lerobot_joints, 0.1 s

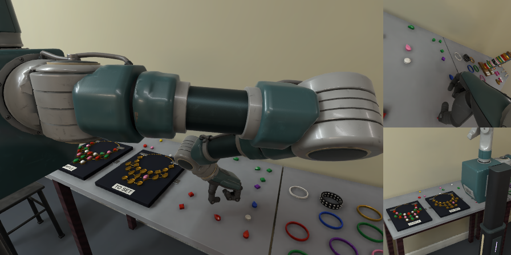R joints 85 71 -129 134 24 -85 127, 357 -302 36, -5 -5 -100, 69 -72 0, 17, tips 17 24 107, 17 69 108, 6 43 74, -10 40 66, -21 39 59. Torso joints 721. Base. Camera -107 -435 491, 82 43 -39, 45 -89 -3
{"j1.pos": 84.7, "j2.pos": 70.7, "j3.pos": -129.3, "j4.pos": 133.7, "j5.pos": 24.5, "j6.pos": -85.4, "j7.pos": 127.2, "grip.pos": 18, "thumb_x.pos": 16.8, "thumb_y.pos": 24.1, "thumb_z.pos": 106.6, "index_x.pos": 17.0, "index_y.pos": 69.1, "index_z.pos": 107.6, "middle_x.pos": 6.2, "middle_y.pos": 43.3, "middle_z.pos": 73.9, "ring_x.pos": -9.9, "ring_y.pos": 40.5, "ring_z.pos": 66.1, "little_x.pos": -21.1, "little_y.pos": 39.1, "little_z.pos": 59.4, "t1.pos": 721.1, "forward.pos": 0.0, "left.pos": 0.0, "turn_left.pos": 0.0}

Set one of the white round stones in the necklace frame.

{"j1.pos": 77.1, "j2.pos": 83.6, "j3.pos": -122.7, "j4.pos": 129.8, "j5.pos": 16.3, "j6.pos": -70.5, "j7.pos": 115.3, "grip.pos": 18, "thumb_x.pos": 16.9, "thumb_y.pos": 24.3, "thumb_z.pos": 106.6, "index_x.pos": 16.6, "index_y.pos": 69.2, "index_z.pos": 107.6, "middle_x.pos": 6.2, "middle_y.pos": 43.3, "middle_z.pos": 74.0, "ring_x.pos": -9.9, "ring_y.pos": 40.5, "ring_z.pos": 66.3, "little_x.pos": -21.6, "little_y.pos": 39.0, "little_z.pos": 59.3, "t1.pos": 721.1, "forward.pos": 0.0, "left.pos": 0.0, "turn_left.pos": 0.0}
